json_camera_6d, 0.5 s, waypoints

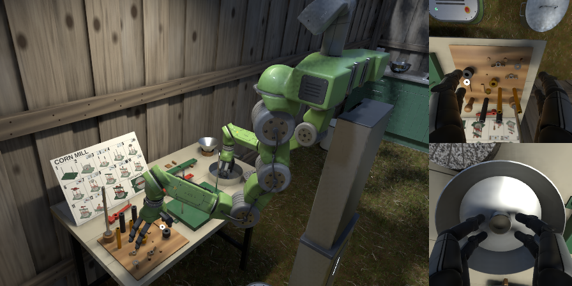R 63 165 1672, -7 89 46, -43 39 -81, 51, tips 18 -34 146, 18 34 147, -18 34 147, -18 -33 147. L -231 324 1089, -18 83 53, -65 30 -70, 126, tips 18 74 147, 18 -74 147, -18 -74 147, -18 74 147. Base. Camera 932, 7 -89 -46
{"right": {"position": [0.063, 0.165, 1.672], "rotation": [0.899, 0.255, -0.356, -0.432, 0.386, -0.815], "gripper": 0.051, "thumb": [0.018, -0.034, 0.146], "index": [0.018, 0.034, 0.147], "middle": [-0.018, 0.034, 0.147], "ring": [-0.018, -0.033, 0.147]}, "left": {"position": [-0.231, 0.324, 1.089], "rotation": [0.738, 0.470, -0.483, -0.650, 0.305, -0.696], "gripper": 0.126, "thumb": [0.018, 0.074, 0.147], "index": [0.018, -0.074, 0.147], "middle": [-0.018, -0.074, 0.147], "ring": [-0.018, 0.074, 0.147]}, "base": [0.000, 0.000, 0.000]}

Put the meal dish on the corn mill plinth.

{"right": {"position": [0.062, 0.178, 1.679], "rotation": [0.898, 0.258, -0.355, -0.433, 0.387, -0.814], "gripper": 0.052, "thumb": [0.018, -0.034, 0.147], "index": [0.018, 0.034, 0.147], "middle": [-0.018, 0.034, 0.147], "ring": [-0.018, -0.034, 0.147]}, "left": {"position": [-0.231, 0.324, 1.089], "rotation": [0.738, 0.470, -0.484, -0.650, 0.305, -0.696], "gripper": 0.126, "thumb": [0.018, 0.074, 0.147], "index": [0.018, -0.074, 0.147], "middle": [-0.018, -0.074, 0.147], "ring": [-0.018, 0.074, 0.147]}, "base": [0.000, 0.000, 0.000]}
